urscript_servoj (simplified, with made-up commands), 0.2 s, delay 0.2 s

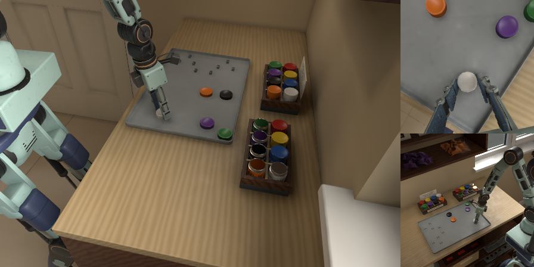R joints 0 33 20 130 -42 10 17, 416 146 28, 16 12 -98, 64 -77 1, 45. Torso joints 400. Base. Camera 613 -589 637, -7 72 -69, 99 12 3
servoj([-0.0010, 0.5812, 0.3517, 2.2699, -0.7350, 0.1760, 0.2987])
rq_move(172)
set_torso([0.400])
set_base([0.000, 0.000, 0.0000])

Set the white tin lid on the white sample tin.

servoj([0.3049, 0.4800, 0.6524, 2.2211, -0.5674, 0.3950, 0.0780])
rq_move(189)
set_base([0.000, 0.000, -0.0002])
